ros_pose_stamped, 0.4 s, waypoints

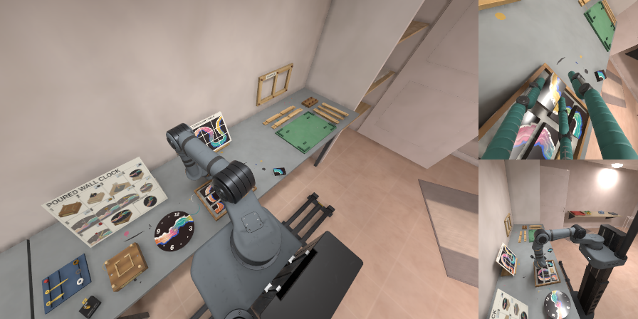R 498 -246 68, -2 -77 -64, 0 -64 77, 60. Base. Head -41 52. Camera -3 119 951, 47 -41 -78, -65 -76 0
pose: {position: {x: 0.4977, y: -0.2458, z: 0.0682}, orientation: {x: 0.906, y: -0.004, z: -0.007, w: 0.422}}
gripper: {position: 0.0602}
base: {forward: 0.0000, left: 0.0000, turn_left: 0.000}
head: {pan: -0.714, tilt: 0.901}

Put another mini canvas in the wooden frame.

pose: {position: {x: 0.4983, y: -0.2439, z: 0.0567}, orientation: {x: 0.907, y: -0.006, z: -0.001, w: 0.422}}
gripper: {position: 0.0571}
base: {forward: 0.0000, left: -0.0001, turn_left: 0.000}
head: {pan: -0.711, tilt: 0.901}
